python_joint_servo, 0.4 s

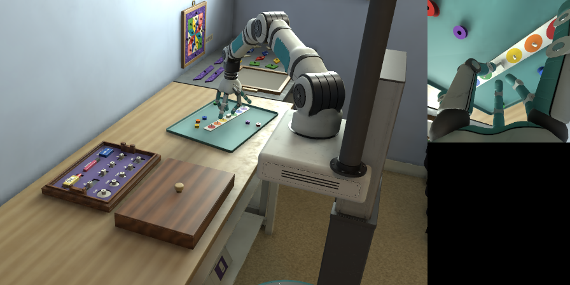R joints 51 68 57 1 55 -36, 501 -539 46, 0 1 -100, 96 -27 0, 27, tips 0 -21 147, 113 -36 129, 13 17 147, -13 17 147, -113 -37 129. Torso joints 733. Base. Camera -75 1198 866, 30 -83 -48, -93 -36 4
arm.servo_j([0.888, 1.179, 1.002, 0.010, 0.962, -0.624])
arm.gripper.move(0.027)
arm.move_thumb(0.000, -0.021, 0.147)
arm.move_index(0.113, -0.036, 0.129)
arm.move_middle(0.013, 0.017, 0.147)
arm.move_ring(-0.013, 0.017, 0.147)
arm.move_little(-0.113, -0.037, 0.129)
torso.move(0.733)
base.move(0.000, 0.000, 0.000)

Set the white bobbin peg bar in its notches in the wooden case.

arm.servo_j([0.889, 1.182, 1.002, 0.007, 0.956, -0.624])
arm.gripper.move(0.026)
arm.move_index(0.112, -0.037, 0.130)
arm.move_ring(-0.012, 0.017, 0.147)
